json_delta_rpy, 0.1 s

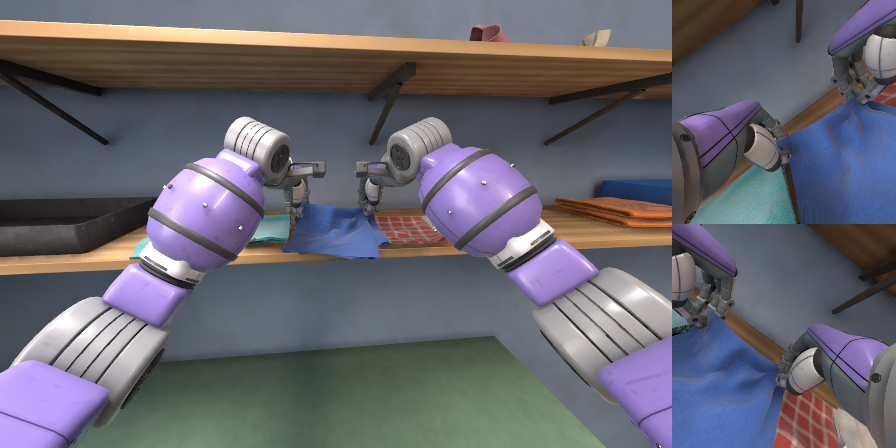R 672 -68 548, 41 9 -91, 89 19 42, 0, tips 17 42 122, 21 57 125, 4 57 124, -13 53 122. L 658 76 548, 42 -5 -91, -90 5 -42, 0, tips 15 -42 122, 22 -58 125, 4 -57 124, -13 -54 121. Base. Head 0 16. Camera 98 0 681, 96 0 -28, 0 -100 0

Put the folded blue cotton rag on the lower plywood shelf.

{"right": {"position": {"x": 6.8, "y": 0.7, "z": -1.1}, "rotation": {"roll": 0.0, "pitch": 0.6, "yaw": -0.2}}, "left": {"position": {"x": 6.3, "y": 0.9, "z": -1.2}, "rotation": {"roll": 0.1, "pitch": 0.5, "yaw": 0.0}}}
